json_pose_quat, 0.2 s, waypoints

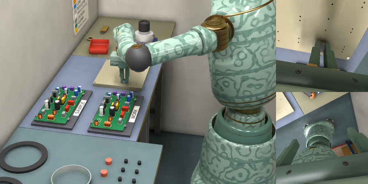R 402 -129 301, 0 0 -100, 0 -100 0, 110. L 482 245 15, 0 0 -100, -98 -21 0, 9. Base. Camera -228 1787 953, 33 -80 -51, -92 -39 1
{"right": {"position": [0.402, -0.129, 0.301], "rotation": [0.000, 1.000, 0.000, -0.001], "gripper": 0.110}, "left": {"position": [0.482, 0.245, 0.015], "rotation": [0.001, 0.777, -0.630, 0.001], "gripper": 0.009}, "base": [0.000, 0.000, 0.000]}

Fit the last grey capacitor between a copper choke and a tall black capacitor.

{"left": {"position": [0.483, 0.245, 0.019], "gripper": 0.000}}
